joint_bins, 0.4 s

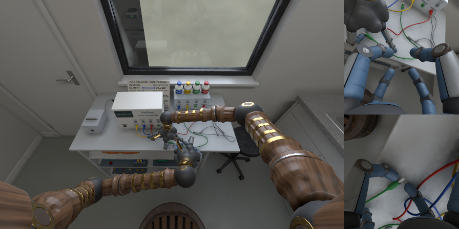R joints 17 67 -113 85 68 -67 88, 607 31 833, 0 0 -100, 98 -20 0, 24, tips 0 -22 162, 146 0 158, 0 22 163, -143 0 160. L joints 45 28 -121 127 -24 -94 -123, 483 -92 999, 75 -14 -64, 59 -29 75, 57, tips 0 38 179, 38 0 179, 0 -38 179, -38 0 179. Torso joints 504. Base. Head 0 50. Camera 114 -1 1744, 64 0 -77, 0 -100 0

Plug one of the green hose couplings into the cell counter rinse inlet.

128 128 128 128 128 128 128 31 128 128 128 128 128 128 128 128 128 128 128 128 126 125 130 125 126 129 127 74 128 128 128 128 128 128 128 128 128 128 128 128 129 128 128 128 128 128
